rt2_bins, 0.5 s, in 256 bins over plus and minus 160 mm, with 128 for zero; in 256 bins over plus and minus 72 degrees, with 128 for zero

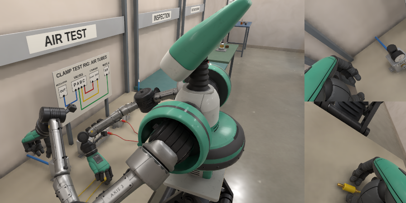R 382 61 15, 0 0 -100, -97 26 0, 24, tips 15 27 125, 23 67 125, 6 66 125, -10 40 66, -21 39 59. L 501 242 254, 0 0 -100, -100 0 0, 24, tips 15 -27 124, 24 -66 125, 6 -66 125, -10 -41 66, -21 -39 60. Base. Camera -136 691 798, 37 -82 -44, -91 -41 1

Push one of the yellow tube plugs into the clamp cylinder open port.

0 128 128 128 128 128 128 215 128 132 128 128 125 128 128 124 128 128 128 128 128 128 128 128 128 128 128 128 128 190 128 128 128 128 128 128 128 128 128 128 128 128 128 128 128 128 128 128
